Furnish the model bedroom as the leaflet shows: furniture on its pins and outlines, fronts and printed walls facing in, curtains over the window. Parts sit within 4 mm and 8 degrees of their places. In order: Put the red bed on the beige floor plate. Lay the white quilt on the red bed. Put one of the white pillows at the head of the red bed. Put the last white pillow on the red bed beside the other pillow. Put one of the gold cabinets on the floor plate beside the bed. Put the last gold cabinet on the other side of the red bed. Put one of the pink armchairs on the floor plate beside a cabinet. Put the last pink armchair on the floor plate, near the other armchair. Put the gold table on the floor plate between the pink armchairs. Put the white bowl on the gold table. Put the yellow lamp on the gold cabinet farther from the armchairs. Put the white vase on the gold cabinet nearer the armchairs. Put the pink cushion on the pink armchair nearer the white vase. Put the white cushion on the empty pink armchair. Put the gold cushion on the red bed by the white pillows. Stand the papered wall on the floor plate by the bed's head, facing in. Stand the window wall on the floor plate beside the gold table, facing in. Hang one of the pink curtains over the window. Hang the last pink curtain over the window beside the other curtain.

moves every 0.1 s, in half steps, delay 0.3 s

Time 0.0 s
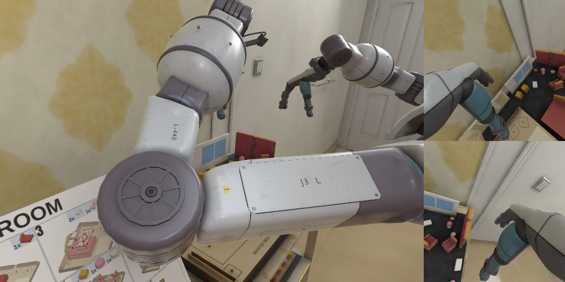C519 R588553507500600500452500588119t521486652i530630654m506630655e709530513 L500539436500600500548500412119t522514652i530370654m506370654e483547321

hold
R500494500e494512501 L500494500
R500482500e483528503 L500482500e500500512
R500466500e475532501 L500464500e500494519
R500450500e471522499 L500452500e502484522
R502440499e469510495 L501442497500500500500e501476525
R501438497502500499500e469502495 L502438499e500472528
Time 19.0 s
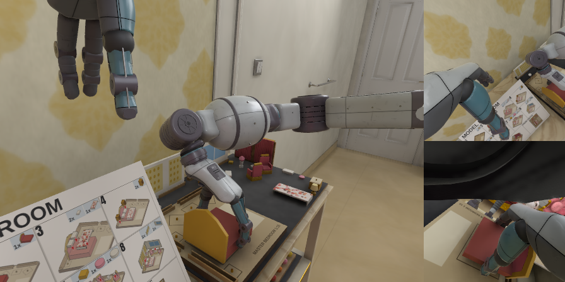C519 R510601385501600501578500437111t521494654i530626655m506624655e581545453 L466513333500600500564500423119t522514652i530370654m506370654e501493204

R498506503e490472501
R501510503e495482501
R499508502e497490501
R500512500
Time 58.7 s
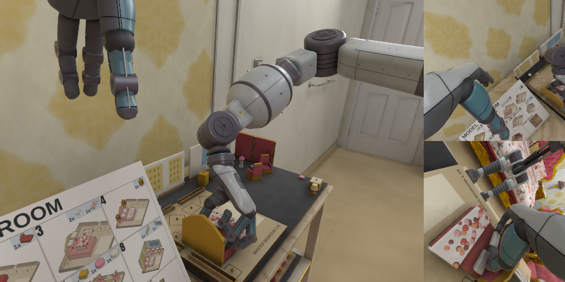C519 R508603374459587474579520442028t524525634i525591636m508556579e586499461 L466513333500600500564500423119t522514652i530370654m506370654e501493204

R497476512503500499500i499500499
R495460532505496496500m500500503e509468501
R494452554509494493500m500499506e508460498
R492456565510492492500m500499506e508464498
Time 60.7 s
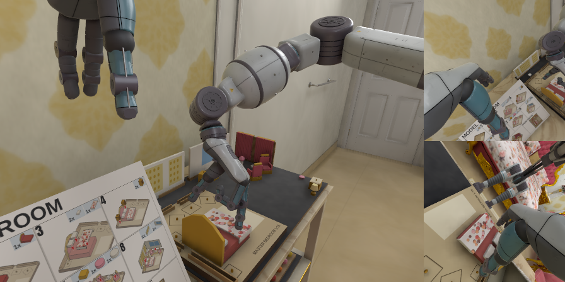C519 R507592389466591479583519448081t523490653i522628653m508554593e589490461 L466513333500600500564500423119t522514652i530370654m506370654e501493204

R498484511501498498500t500505501i500489502
R496466526504496498500t500508501i500488501
R493462543508494495500t500510501i500489501
R494474554509494493500t500511500i500490500
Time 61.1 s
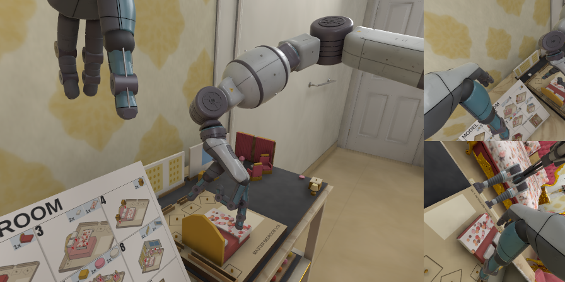C519 R507592389466592479583519448081t522488652i521625654m508554593e589490461 L466513333500600500564500423119t522514652i530370654m506370654e501493204

R493490559509492493500t500511500i500489500
R492498560510492494500t500511500i500489500
R491502562511492493500t500511500i500489500
R491502562511494493500t500511500i500489500
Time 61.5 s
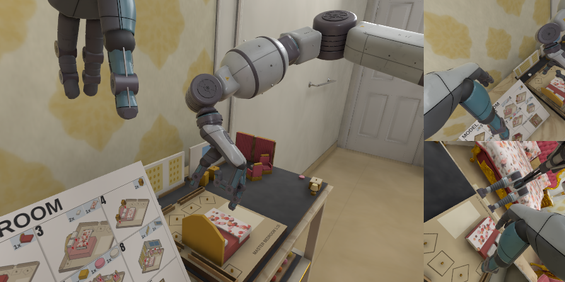C519 R506586398470593481586518452061t522500653i522610655m508554593e590487460 L466513333500600500564500423119t522514652i530370654m506370654e501493204

R492504560511494493500t499510500i500489500e487490487
R492504560513494494500t499510500i500495500
R492504560512492495500t499510500i500495500
R494506561510492494500t500499500
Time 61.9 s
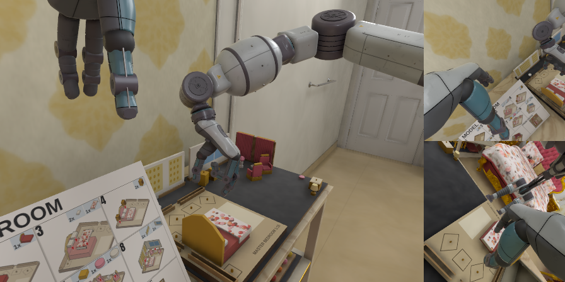C519 R504586411475596486589517458041t522514653i522596655m508554593e589487460 L466513333500600500564500423119t522514652i530370654m506370654e501493204

R492506560510492494500t501502499i501492499m500500498e495520501
R492506560513492494500t501500500i500499500m500501500e494528503
R492506560512492495500t500505500m500500501
R492504560512494495500t500500501i500502500
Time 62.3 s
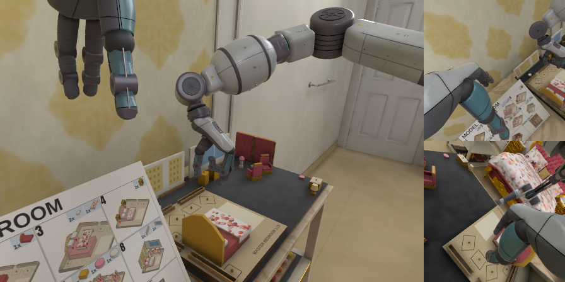C519 R503587424479597491592516464031t521521653i522591655m508554593e587486458 L466513333500600500564500423119t522514652i530370654m506370654e501493204

R495506560512494495500t500505499i501495499m500500499
R493504559514492496500t500501500i499500500m500501500
R492504560514492496500t500503499i500499500
R494504561514492496500t500501500i500503500m500500501
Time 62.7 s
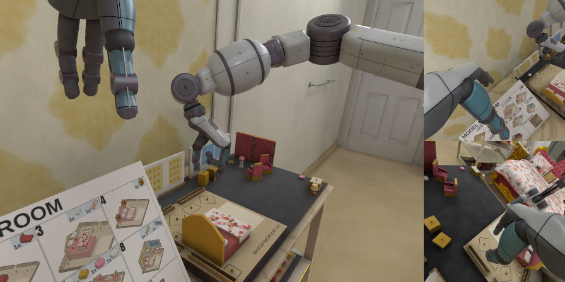C519 R502588436483599498594515470028t521523654i522589654m508554593e586490458 L466513333500600500564500423119t522514652i530370654m506370654e501493204

R495508560512492495500i500501500
R493508559512492495500
R492516560514492496500
R493522559514492496500
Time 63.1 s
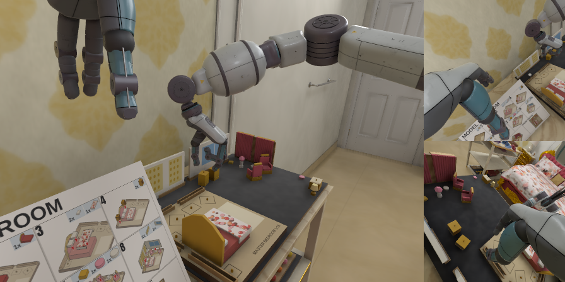C519 R501589449486599505596515477025t522526653i523589654m509555593e583491457 L466513333500600500564500423119t522514652i530370654m506370654e501493204

R496534551511494497500
R497544537508496498500e494544503
R498536522e499538506
R499518509e501522505
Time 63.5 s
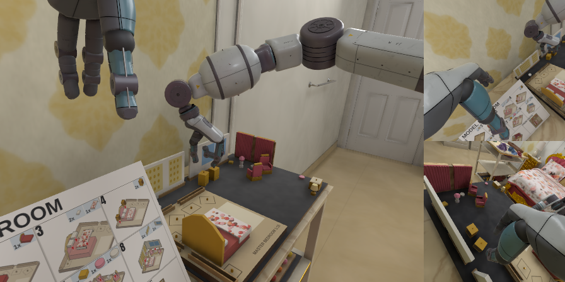C519 R499592461488599512598514484025t522526653i522590654m509554593e581493455 L466513333500600500564500423119t522514652i530370654m506370654e501493204

hold
R500500496
R499500497502500501500
hold
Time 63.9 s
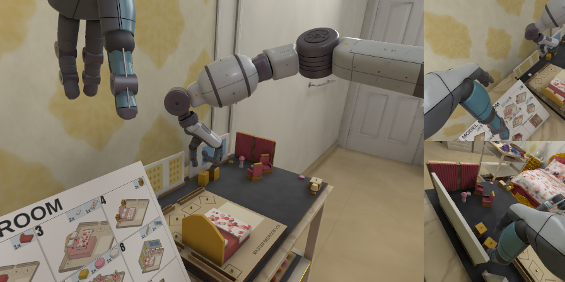C519 R499598466489598514598513485025t522526653i522590654m509554593e580500456 L466514333500600500564500423119t522514652i530370654m506370654e501493204

R500506500
R500516500
R501526498500498500500
R499532497
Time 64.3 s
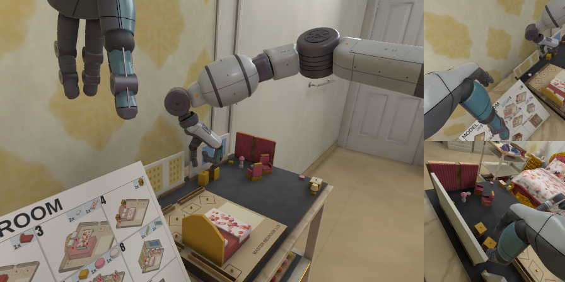C519 R499598465488598515598514485025t522526653i522590654m509554593e580500456 L466513333500600500564500423119t522514652i530370654m506370654e501493204

R499532497
R500528500
R502522501
R500514500
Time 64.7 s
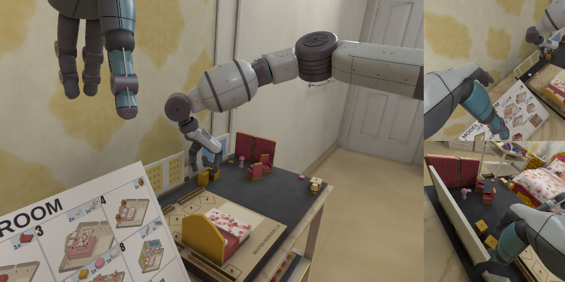C519 R499603465488598514598514486025t522526653i522590654m509554593e579502456 L466513333500600500564500423119t522514652i530370654m506370654e501493204

hold
hold
Rt500502500i500498500
Rt499504500i500496500
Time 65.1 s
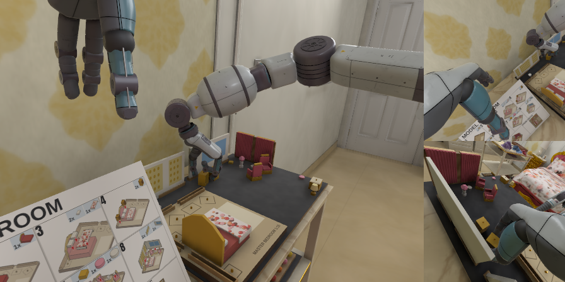C519 R499607465488598514598514486025t522526653i522590654m509554593e578505456 L466513333500600500564500423119t522514652i530370654m506370654e501493204

hold
Rt499503500i500496500
Rt500503500i500496500
Rt500503500i500496500
Rt500503500i500496500
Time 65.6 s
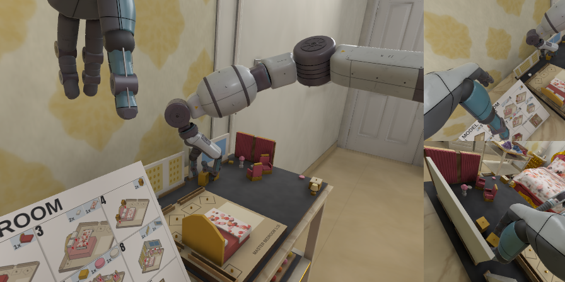C519 R499607465488598515598514486020t521530653i522586654m509554593e578505456 L466513333500600500564500423119t522514652i530370654m506370654e501493204

Rt500503500i500496500
Rt500504500i500496500
Ri501496499m500500499
Rt501509498i501491498m500500496
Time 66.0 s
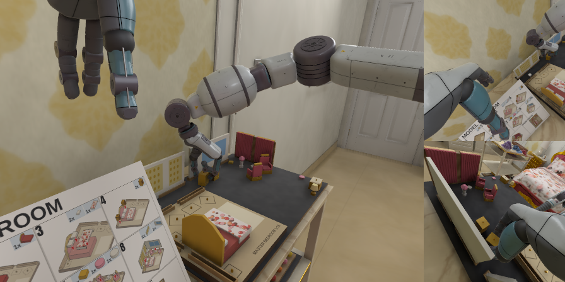C519 R499607465488598515598514486015t521533653i523582655m509554593e578505456 L466513333500600500564500423119t522514652i530370654m506370654e501493204

Rt502515496i503485496
Ri502486496m500500496
Rt501516496i502484496m500500496
Rt502515496m500500496
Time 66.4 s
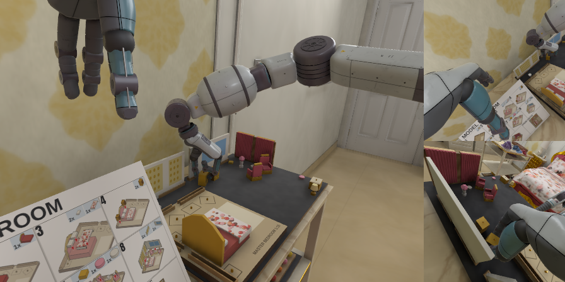C519 R499607465488598515598514486012t521535653i523580655m509554591e578505456 L466513333500600500564500423119t522514652i530370654m506370654e501493204

Rm500500496
Rm500500496
R500498500
R500480496500504500500m500500496
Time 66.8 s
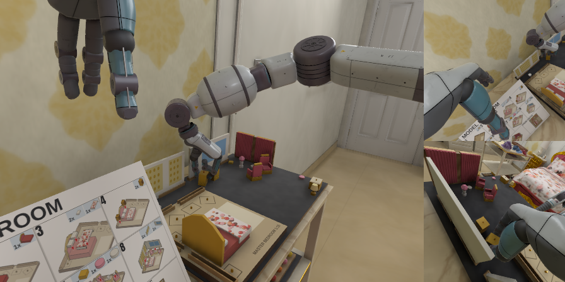C519 R499607465488598515598514486011t521536653i523579655m509555586e578505456 L466513333500600500564500423119t522514652i530370654m506370654e501493204

R502456489502508501500
R505436468502518501500
R509432445500528500500m500501498
R511438423498540499500e508458498
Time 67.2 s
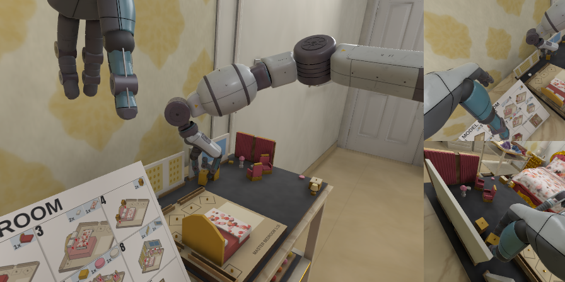C519 R499605464488598515598514484011t521536653i523579655m509555581e579505456 L466514333500600500564500423119t522514652i530370654m506370654e501493204

R511450411498548499500
R511458399497554501500
R515466393497558501500
R516464391497560501500
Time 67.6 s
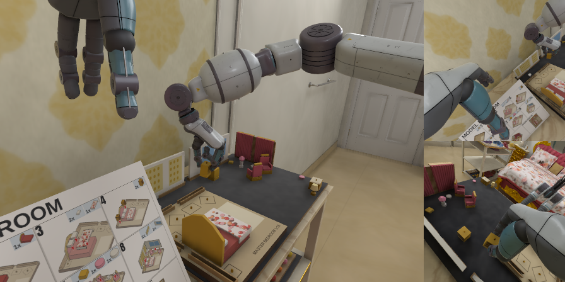C519 R501592453491598518592515464011t521536653i523579655m509556579e581496456 L466513333500600500564500423119t522514652i530370654m506370654e501493204

R515466388496562500500
R516468386496562500500e518472506
R513466387496562500500e518460501
R515466388496562500500e520460502
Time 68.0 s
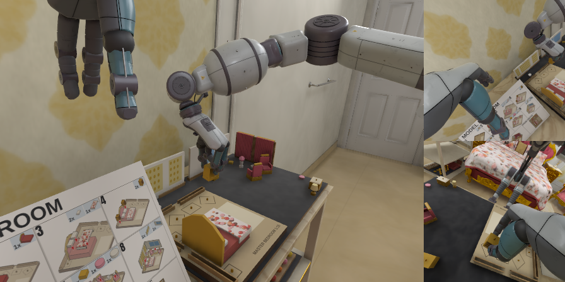C519 R504584431498598521571516431011t521536653i523579655m509556579e583490457 L466513333500600500564500423119t522514652i530370654m506370654e501493204

R515466388497562501500
R517472389497562501500
R516474391496560502500
R515478393495560501500
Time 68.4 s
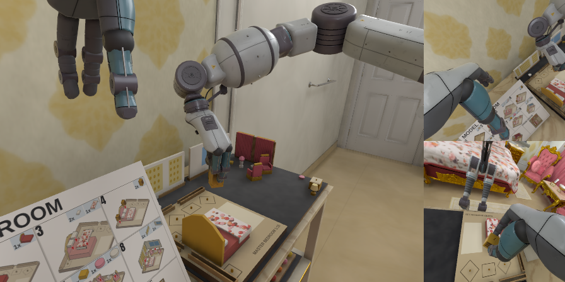C519 R508577409507598519535516408011t521536653i523579655m509556579e587482457 L466513333500600500564500423119t522514652i530370654m506370654e501493204

R514484394495558501500
R514494397496556502500
R514506401496554502500e497432459
R513524410496550502500t504515496e486438450
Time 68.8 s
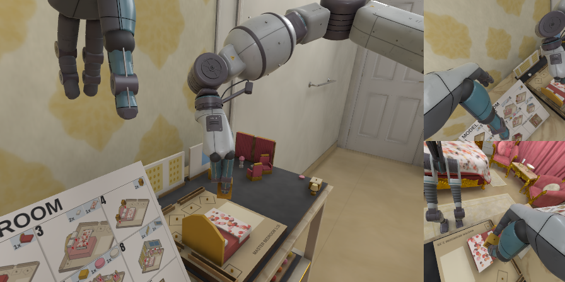C519 R511573387514598515494516401011t521536653i523579655m509556579e590472455 L466513333500600500564500423119t522514652i530370654m506370654e501493204

R511542423496544502500e474454445
R507560444499530502500e465480456
R505572468499518502500
R501578487
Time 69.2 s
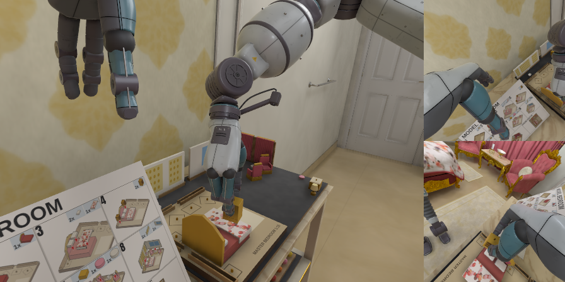C519 R514575367518598508460515410011t521536653i523579655m509556579e588459446 L466513333500600500564500423119t522514652i530370654m506370654e501493204

R502580497e468544500
R500570500e475552511
R500560500e483554518
R500538500e490536513
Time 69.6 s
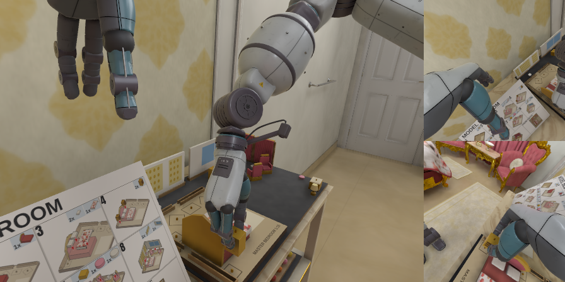C519 R515590361519598506450515415011t522536653i523579655m509556579e581459439 L466513333500600500564500423119t522514652i530370654m506370654e501493204

Re495516504
hold
hold
hold
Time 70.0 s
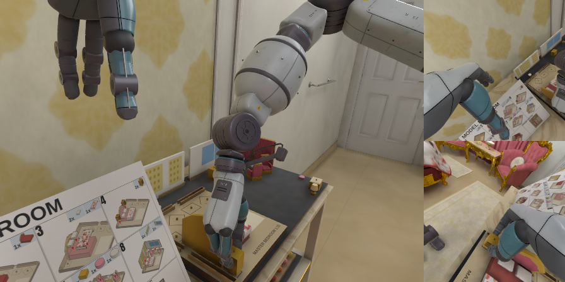C519 R515600361518598506450514415011t522536653i523579655m509556579e577469442 L466513333500600500564500423119t522514652i530370654m506370654e501493204

R500500500499502502500
R501502503495502504500
R501504505491502507500
R503506506490502506500
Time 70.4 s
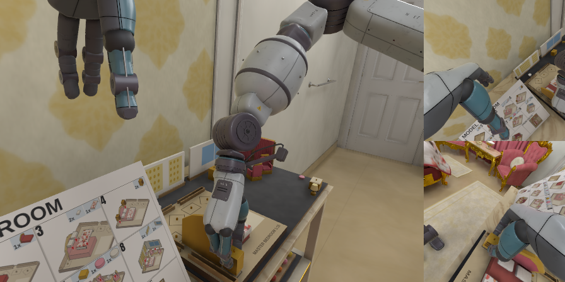C519 R515600361518598506450514415011t522536653i523579655m509556579e577469442 L466513333500600500564500423119t522514652i530370654m506370654e501493204

R501506505492502505500
R502508501
R500510500
R498510499
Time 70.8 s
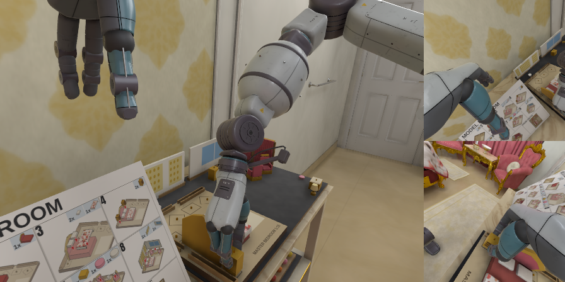C519 R515601362514599500448508415011t522536653i523579655m509556579e579472446 L466513333500600500564500423119t522514652i530370654m506370654e501493204

R500510500
hold
hold
hold
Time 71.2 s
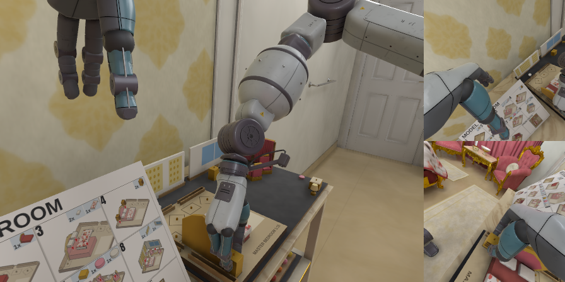C519 R515603362514599499448507415011t522536653i523579655m509556579e580474447 L466513333500600500564500423119t522514652i530370654m506370654e501493204

hold
Rt501509498i501490497
Rt500501500i500498500
Rt500499500i500501500
hold
Rt500499500i500501500
Rt500499500
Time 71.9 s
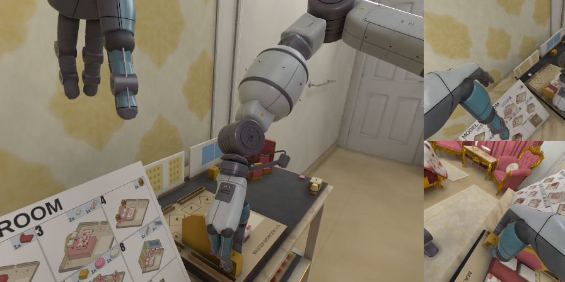C519 R515603362514599499448507415013t522535653i523581655m509556579e579474447 L466513333500600500564500423119t522514652i530370654m506370654e501493204

Rt500496500i499504500
Rt500494500i499507499m500499506
Rt500495500i499505499m500498509
Rt500498500m500498509
R499492502m500500508
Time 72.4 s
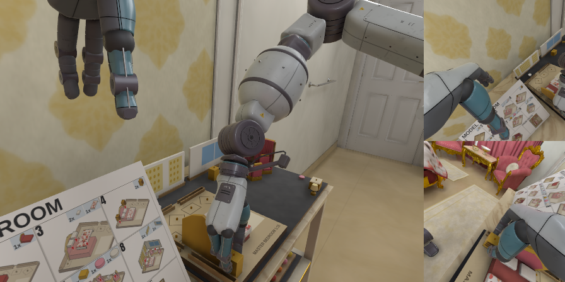C519 R515603362514599499448507415016t521533653i523583655m509556579e579474447 L466513333500600500564500423119t522514652i530370654m506370654e501493204

R498470503i500499500m499502507
R497446510498496499500m499502507
R496428526500488500500m500501504
R499430546501480498500t500497500i500502500m500500501e551520551
